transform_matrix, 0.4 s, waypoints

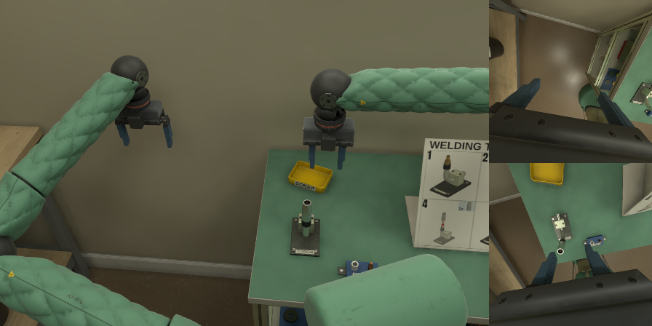R 551 90 290, 0 -1 -100, 0 -100 1, 54. L 623 561 273, 0 0 -100, 0 -100 0, 110. Camera -254 135 1038, 72 14 -68, 13 -99 -6
right matrix: 1.000 -0.002 -0.001 0.551 -0.002 -1.000 -0.008 0.090 -0.001 0.008 -1.000 0.290; gripper: 0.054
left matrix: 1.000 0.001 -0.002 0.623 0.001 -1.000 -0.001 0.561 -0.002 0.001 -1.000 0.273; gripper: 0.110

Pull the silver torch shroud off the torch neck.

right matrix: 1.000 0.000 -0.003 0.510 0.000 -1.000 -0.003 0.133 -0.003 0.003 -1.000 0.248
left matrix: 1.000 0.001 -0.001 0.623 0.001 -1.000 0.000 0.561 -0.001 0.000 -1.000 0.273
